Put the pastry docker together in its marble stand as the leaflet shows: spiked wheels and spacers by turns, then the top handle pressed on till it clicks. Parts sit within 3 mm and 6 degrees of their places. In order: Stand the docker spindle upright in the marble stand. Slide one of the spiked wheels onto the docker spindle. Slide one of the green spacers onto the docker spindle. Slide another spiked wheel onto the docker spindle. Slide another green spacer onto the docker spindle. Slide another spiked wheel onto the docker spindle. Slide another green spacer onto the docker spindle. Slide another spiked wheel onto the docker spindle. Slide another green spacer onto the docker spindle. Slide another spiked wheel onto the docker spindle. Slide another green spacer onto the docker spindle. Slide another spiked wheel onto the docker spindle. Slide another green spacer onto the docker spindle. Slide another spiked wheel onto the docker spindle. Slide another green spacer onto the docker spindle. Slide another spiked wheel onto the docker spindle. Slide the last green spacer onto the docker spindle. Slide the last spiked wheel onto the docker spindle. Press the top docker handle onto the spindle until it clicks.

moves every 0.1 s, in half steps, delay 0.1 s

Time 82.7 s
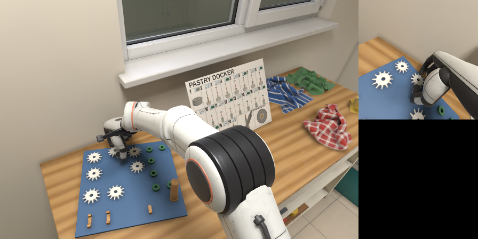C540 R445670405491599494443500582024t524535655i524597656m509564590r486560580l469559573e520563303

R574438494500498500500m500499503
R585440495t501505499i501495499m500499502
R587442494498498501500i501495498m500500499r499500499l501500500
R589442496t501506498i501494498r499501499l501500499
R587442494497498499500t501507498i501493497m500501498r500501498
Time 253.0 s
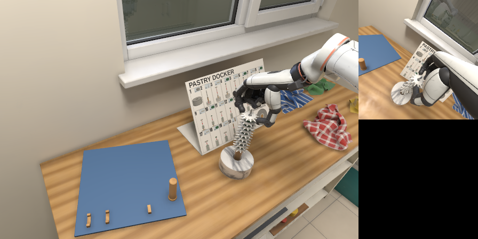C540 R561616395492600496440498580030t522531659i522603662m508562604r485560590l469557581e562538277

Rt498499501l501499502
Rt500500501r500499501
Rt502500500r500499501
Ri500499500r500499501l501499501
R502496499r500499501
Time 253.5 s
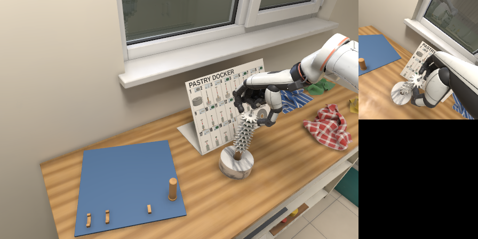C540 R561616395492600496440498580033t521529661i522605663m509562605r486558592l470556584e562538277

R510488505r500499501
R521478512
R532474521
R535478524t501502495i501498495
R518482515t501505494i501495494
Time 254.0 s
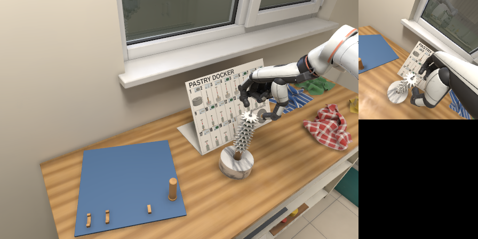C540 R566612399492600496440498580033t522529661i522604663m509562605r486557594l470555585e564540280

R491482497
R460478475t501503498i501496498
R441478461
R425488451t500501499
R417500448t499498501i500498499
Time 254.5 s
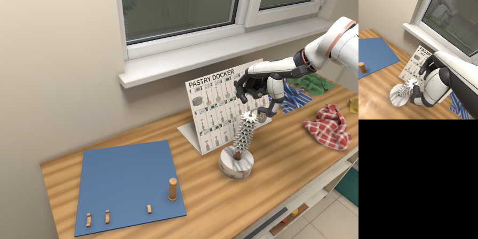C540 R558607395492600496440498580025t524534655i524598657m509562605r486557594l470555585e562538276

R418520449t499501501i500496499m500500497r500500498l500501498
R422536450498500501500t501501500i499500500m500500501r500500501l500501500
R430548454t501502499i500501500m500500501r500500501
R430552456
R430554456
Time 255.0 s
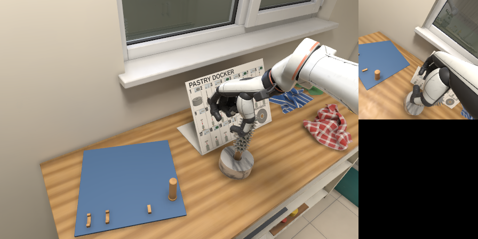C540 R537616382492600495440499580023t524535655i524597656m509562606r486557594l470556585e555533262

R428554454498498501500
R430552454
R430554454
R430554456
R433554457
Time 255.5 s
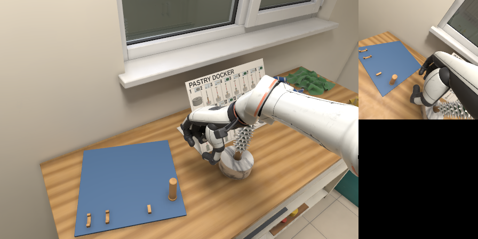C540 R517632369492600494439500579023t524535655i524598656m509562606r486557594l470556585e552531254

R435556458
R444550464
R458540474
R475528483
R489512491
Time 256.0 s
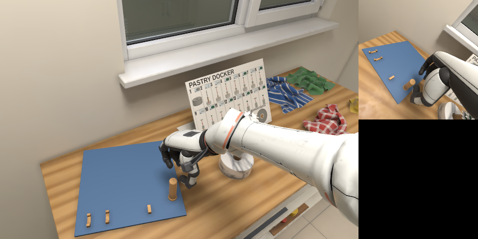C540 R502645360493600494439500579023t524535655i524598656m509562606r486557594l470556585e550531253

hold
hold
hold
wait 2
R503498501
hold
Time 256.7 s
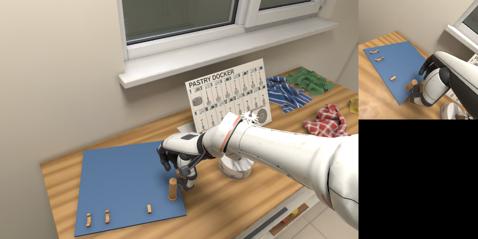C540 R501646359492600494439499579023t524535655i524598656m509562606r486557594l470556585e550531253

hold
R502500499
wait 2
R503512501501500502500
R502526506504502505500
R502534506504502505500
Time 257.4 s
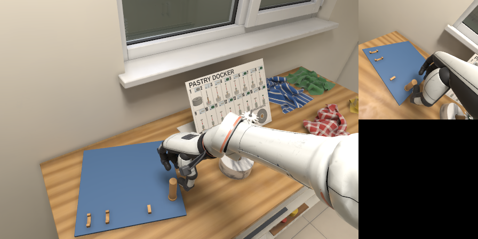C540 R501647360491599495439499579023t524535655i524598656m509562606r486557594l470556585e550531254

R501532504505500503500
R501528502
R500524500
R502522499
R501520497
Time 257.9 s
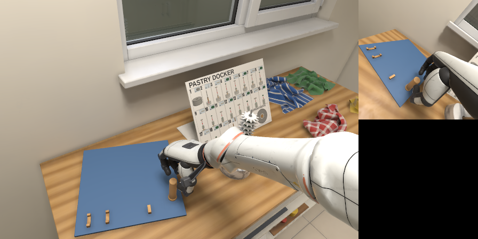C540 R501656361489599497440495580023t524535655i524598656m509562606r486557594l470556585e549532259

R501510497
hold
hold
Rt500503500i500498500
Rt501505500i501496500
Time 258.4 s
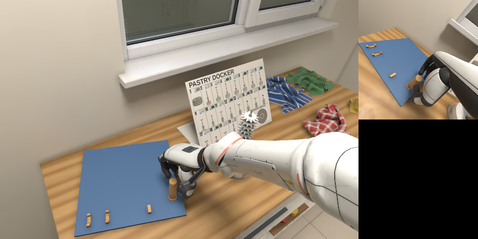C540 R501659361489599498440495580023t524535655i524598656m509562606r486557594l470556585e549533261

R500500500
Rt500503500i500496500
Rt500502500i500496500
Ri500496500
Rt500502500i500495500
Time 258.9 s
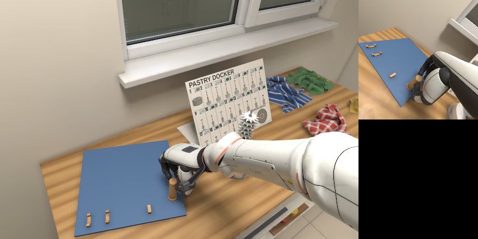C540 R501659361489599498440495580014t524541655i524592656m509562606r486557594l470556585e549533261

Rt500503500i500495500
Rt500503500i500495500
Rt500503500i501495500
Rt500499500i500499500
Rt500500499i500499499m500500499r500500499l501500499
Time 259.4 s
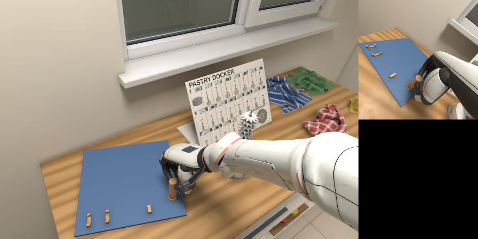C540 R501659361489599498440495580009t524544655i525586657m509562606r486557594l470556585e549533261

Rt500503498i500497498m500500496r500500496l501500496
Rt501505498i501496498m500499495
Rt501506498i501495498m500500495r500500496l501501496
Rm500500495r500500496l501501496
Ri501495498m500500495r500500496
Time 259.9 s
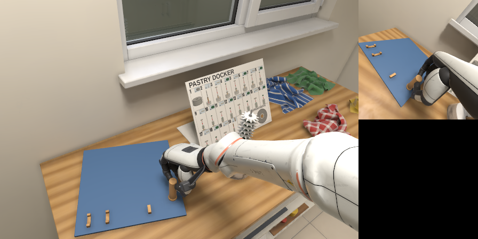C540 R501659361489599498440495580008t524545654i525586656m509561600r486557589l470557580e549533261

Rm500500496r500501496l500501497
Ri501494498m500500496r500501496l500501497
R502494499t501505499m500500496r500501496l500501497
R502482499m500500496r500501496l500501497
R503464501m500501496l500501497
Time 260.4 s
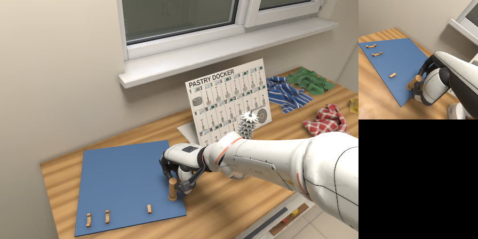C540 R501658361489599498440495580007t525545654i526585656m509562593r486558583l470558575e549533261

R510448505501502502500r499501497
R522436509
R535428518498504501500t500506498m500502499r499502499
R547420527498506501500
R554418528498506501500
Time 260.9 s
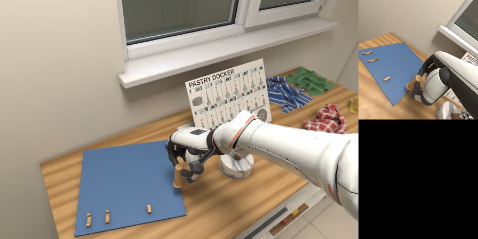C540 R507642365488599498442494581008t525544654i526585656m509564589r485560580l469559572e551531253

R556416530500506500500
R554418530499506498500
R552418529499506498500
R554416530500506500500
R554416528498506501500
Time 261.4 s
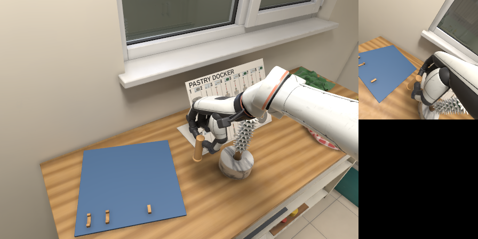C540 R521619373488599499447494584009t524545654i526585656m509564589r485560580l469559572e552531249

R554418528498506501500
R552418531500504500500
R554416530499504498500
R554420528499506498500
R561428532500506500500
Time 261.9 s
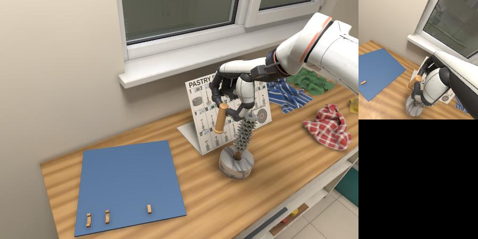C540 R536597381487599499451495587009t524545654i526585656m509564589r485560580l469559572e554531253

R570440538500504500500
R578466544500504500500
R583486546
R575504542
R566508535
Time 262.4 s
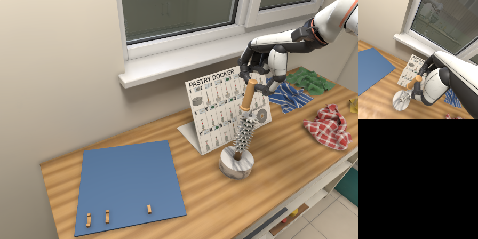C540 R556586393487599499454495589009t524545654i526585656m509564589r485560580l469559572e558534265

R548508524
R528504514
R513500506
hold
hold
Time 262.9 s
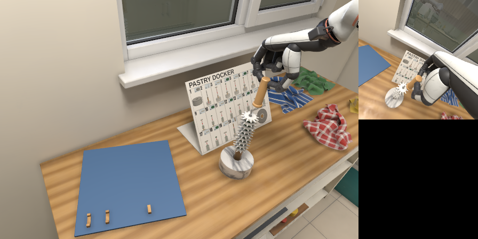C540 R566588399487599499454495589009t524545654i526585656m509564589r485560580l469559572e563537274

hold
hold
Rt502506498r500501499
R499498496
hold
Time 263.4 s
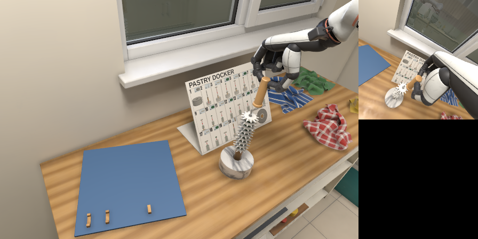C540 R566588399487599499454495589009t525545654i526585656m509564589r486561580l469559572e563537274

R499498496
hold
hold
R487502492499500498500
R477506487
R479508488499498498500
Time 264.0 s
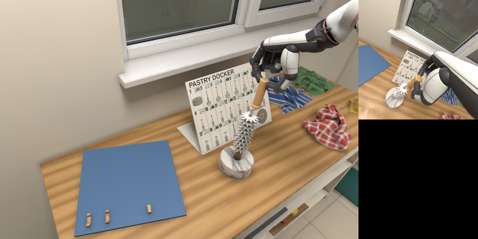C540 R564588398488599499454495589009t525545654i526585656m509564589r486561580l469559572e562537273

R489512491
R494516496
R497514497
R499506498
hold
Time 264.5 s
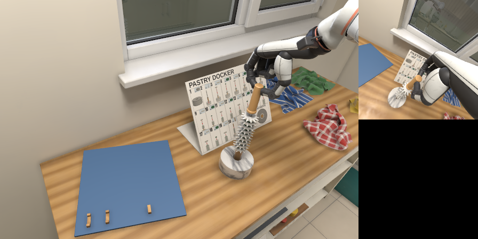C540 R561592396488599499454496589009t525545654i526585656m509564589r486561580l469559572e561536271

R501498497
hold
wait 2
R499510498t501509497i501492497
R499522498t501510496i501491496
R499522498t501511496i501490496
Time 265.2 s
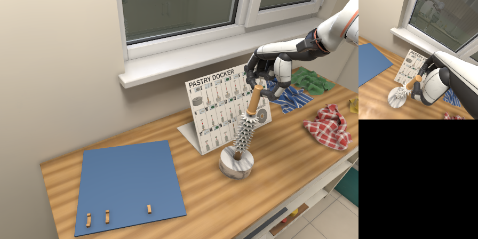C540 R561594396488599499454496589008t525545654i525585656m509564589r486561580l469559572e561536271

R501516497
R501514496
R499520498
hold
hold
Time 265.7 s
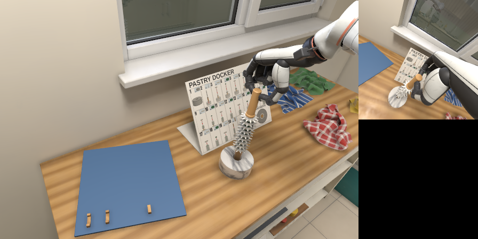C540 R562598396488599499454495589007t525546653i525585656m509564589r486561580l469559572e561536271

hold
R499504498
R499498498
R499492498
R499490498
R499490498i502490495
